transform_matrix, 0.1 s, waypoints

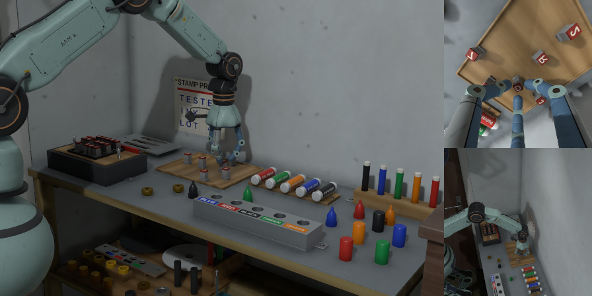R 571 -14 48, 0 0 -100, 91 42 0, 26, tips 0 -21 146, 18 11 147, -18 10 146. Base. Camera -409 -1071 517, 65 70 -29, 74 -68 1
matrix: -0.425 0.905 -0.002 0.571 0.905 0.425 0.002 -0.014 0.003 -0.001 -1.000 0.048; gripper: 0.026; thumb: 0.000 -0.021 0.146; index: 0.018 0.011 0.147; middle: -0.018 0.010 0.146
base: 0.000 0.000 0.000

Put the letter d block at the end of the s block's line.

matrix: -0.431 0.902 -0.001 0.571 0.902 0.431 -0.001 -0.014 0.000 -0.001 -1.000 0.037; gripper: 0.025; thumb: 0.000 -0.020 0.146; index: 0.017 0.011 0.147; middle: -0.017 0.010 0.146
